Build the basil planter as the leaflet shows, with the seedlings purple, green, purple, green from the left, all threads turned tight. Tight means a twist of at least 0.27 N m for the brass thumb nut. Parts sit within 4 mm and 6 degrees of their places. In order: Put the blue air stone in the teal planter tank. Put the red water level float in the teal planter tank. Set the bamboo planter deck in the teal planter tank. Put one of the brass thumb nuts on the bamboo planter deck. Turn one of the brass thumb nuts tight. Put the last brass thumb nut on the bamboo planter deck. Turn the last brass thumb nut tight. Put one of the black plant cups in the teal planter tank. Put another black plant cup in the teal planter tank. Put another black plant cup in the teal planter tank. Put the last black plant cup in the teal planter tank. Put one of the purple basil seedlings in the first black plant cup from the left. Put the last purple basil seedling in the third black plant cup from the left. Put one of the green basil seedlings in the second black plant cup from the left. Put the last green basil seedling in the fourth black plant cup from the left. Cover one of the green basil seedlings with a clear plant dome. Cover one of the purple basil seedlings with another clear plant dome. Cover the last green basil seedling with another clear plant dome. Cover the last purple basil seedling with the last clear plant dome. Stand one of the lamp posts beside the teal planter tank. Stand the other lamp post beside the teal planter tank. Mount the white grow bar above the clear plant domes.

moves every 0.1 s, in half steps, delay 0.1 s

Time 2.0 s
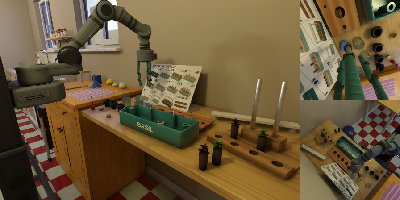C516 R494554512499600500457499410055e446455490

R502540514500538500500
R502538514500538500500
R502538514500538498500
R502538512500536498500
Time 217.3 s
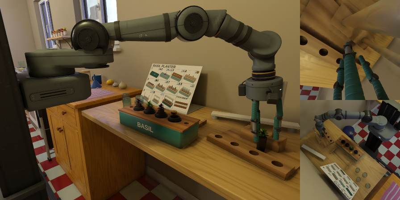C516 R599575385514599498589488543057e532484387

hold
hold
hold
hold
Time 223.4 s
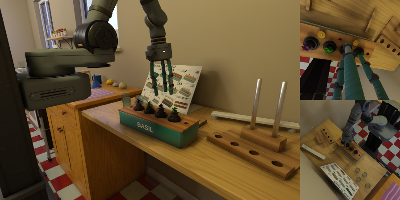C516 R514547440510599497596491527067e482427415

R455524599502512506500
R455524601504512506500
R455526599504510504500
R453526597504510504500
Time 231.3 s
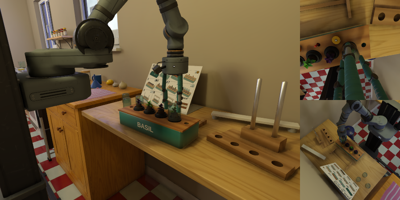C516 R526558418500600500598500479056e498434404

hold
hold
hold
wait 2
R500480500
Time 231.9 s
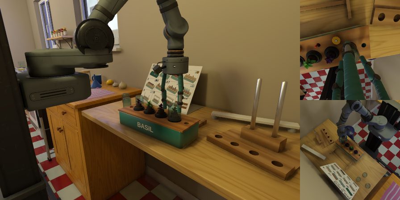C516 R526558418500600500598500479065e498434404

R498458502
R492442514
R486442530500500500506
R479466558
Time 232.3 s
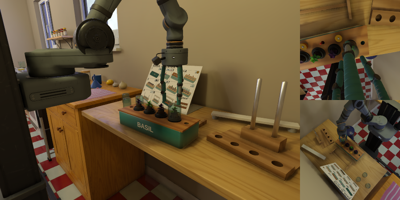C516 R525548420500600500598500479065e492430402

R469494582500502502500
R463512596e497510558
R463520598
R461522594
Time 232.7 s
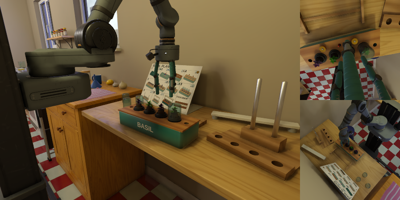C516 R519547438500600499598500478071e488429411

R461522596502502500500
R463522598
R463522596
R463520594
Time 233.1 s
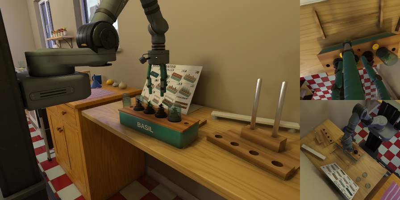C516 R510553461500600499597500477071e486434431

R461520596500502500500
R461520596
R463522596
R463522596
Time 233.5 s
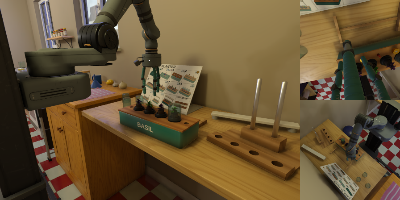C516 R503557479500600499597500476071e484438444

R463520596504502500500
R463520596
R463520594
R463522596
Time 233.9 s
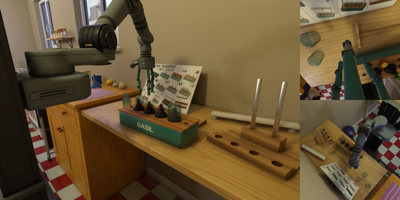C516 R495561500500600499597500475071e479446459

R463522596502500500500
R463520594502502500500
R463520592
R469518582
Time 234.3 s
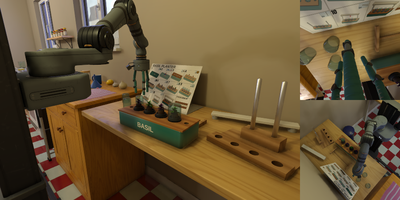C516 R486566523500600499597500474071e471459478

R475514568
R483510548
R490506530
R496502514
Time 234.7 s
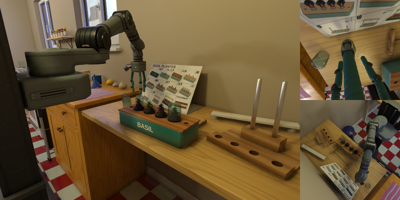C516 R482569534500600499597500474071e468465484

hold
hold
R500500500500502500500
hold
R500500500500500500500
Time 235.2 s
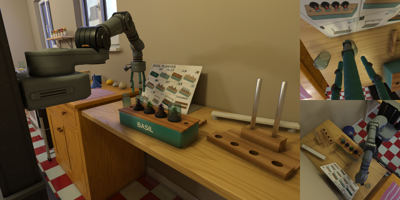C516 R482569535500600500596500473071e467467485

R500502500
R500512498
R500526496
R500536496
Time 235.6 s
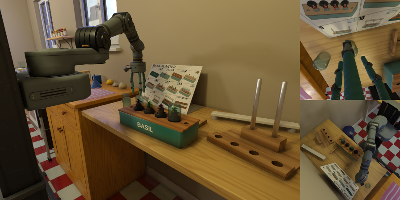C516 R482572535500600500596500474071e468468486

R500540496
R500532498
R500522500
hold
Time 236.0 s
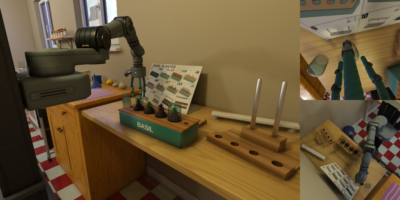C516 R482578534500600500596500473071e468471487

R500502500
hold
R500500500500500500481
hold
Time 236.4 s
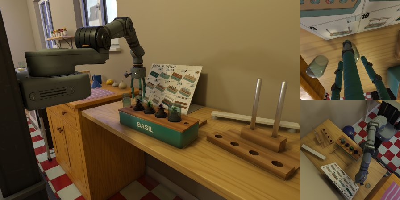C516 R482579534500600500596500474071e468472487

hold
hold
hold
hold
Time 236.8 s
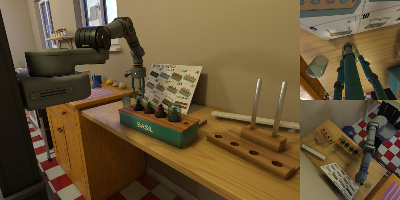C516 R482579534500600500596500474054e468472487

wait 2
R500480498
R502460490
R510450468
R519450442500498500500
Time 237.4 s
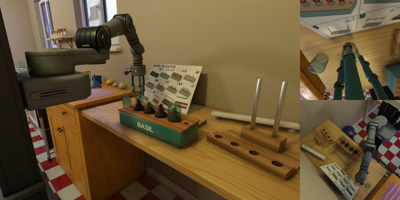C516 R483572531500600500596500474054e468466484

R525456420
R529462408e527438430
R529464404e527444426
R529464404498498502500
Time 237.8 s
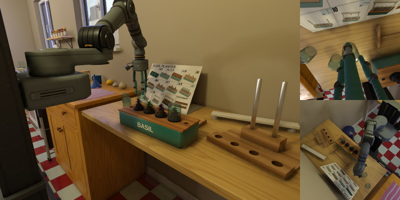C516 R488564515500600501597500475054e472455473

R529464404
R531464404
R529464404498498500500
R529466406
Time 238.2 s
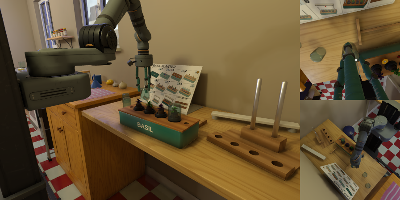C516 R495555492500600501597500476054e478440452

R529466406
R531466406
R531464404498498500500
R531464404
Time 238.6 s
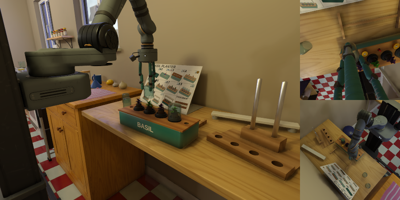C516 R501548471500600501597500477054e479432434

R529464404
R529464406496498502500
R531466406
R531466406
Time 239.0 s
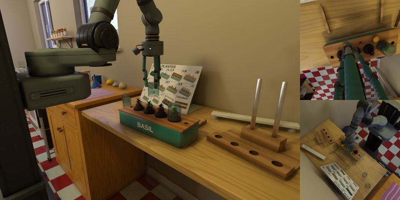C516 R506541453500600501598500478054e479427421

R529470410498500500500
R525480416
R521506436
R515528458498498500500
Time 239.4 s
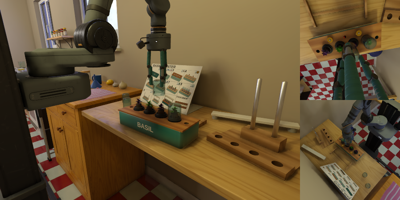C516 R512536433499600501598501479054e478424404

R508534480
R502528492
R500516498
hold
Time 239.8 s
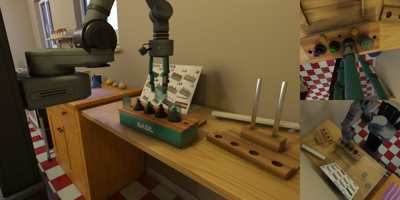C516 R513542430499600500598501479054e482425405

hold
hold
R500522500
R502544500
R502558500500502500500
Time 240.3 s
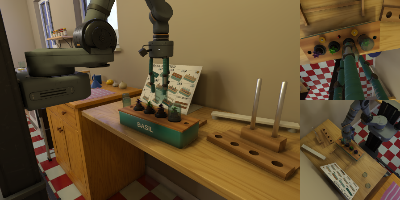C516 R513546430499600500598501480054e485427407

R502560502
R500548500
R500530500
R500514498
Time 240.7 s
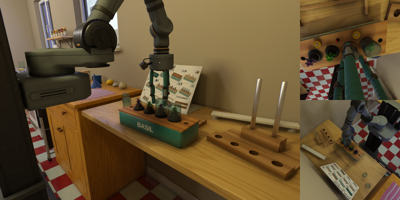C516 R513557430499600500598501479054e491432412

hold
hold
hold
R500502500500500500511
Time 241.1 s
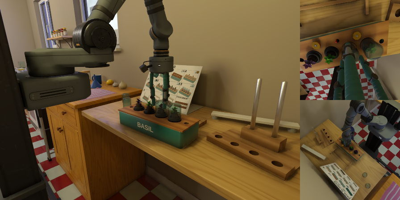C516 R513558430500600500598500479054e491432412

hold
hold
hold
hold
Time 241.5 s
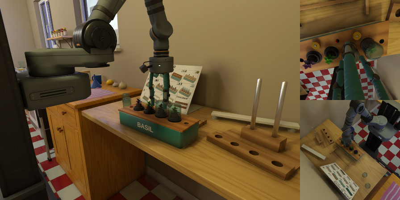C516 R513558430500600500598500479065e491432413

hold
hold
hold
R500478500
R498454502
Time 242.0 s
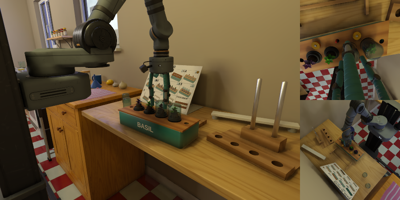C516 R513556430500600500598500479065e490431412

R490440516
R478442532500500500506
R465468560
R453496583
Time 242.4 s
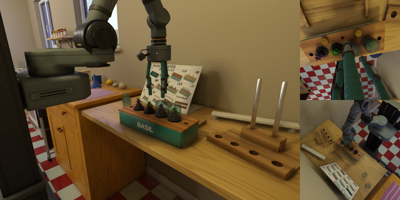C516 R509545437500600500598500479071e481426411

R447514593500502500500
R445520595500502500500
R445522593
R445522593500502502500e485522572
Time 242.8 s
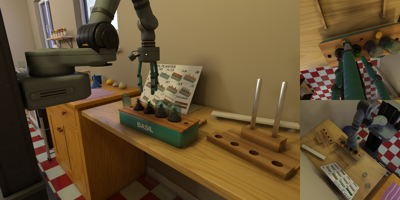C516 R498549457500600499597499478071e478428427

R445522595
R445522593502502500500
R445520595
R445520595
